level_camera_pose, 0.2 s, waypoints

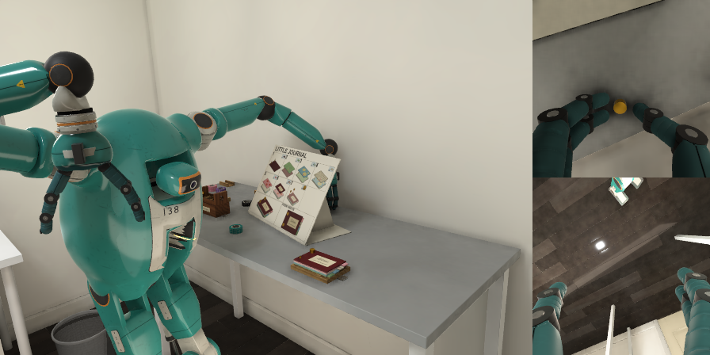R -305 214 656, 1 100 0, 96 -1 28, 126, tips 0 -75 146, 12 74 147, -12 74 147. L 225 522 1589, -1 100 0, -19 -1 98, 27, tips 0 22 145, 12 -22 147, -12 -22 147. Base. Camera 539, -1 24 97, 100 6 0
R424554414501600500596499528126t500500500i500500500m500500500 L556630647499600500481499598027t500500500i500500500m500500500 B500500500

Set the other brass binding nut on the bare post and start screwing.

L556631647499600501481499598027
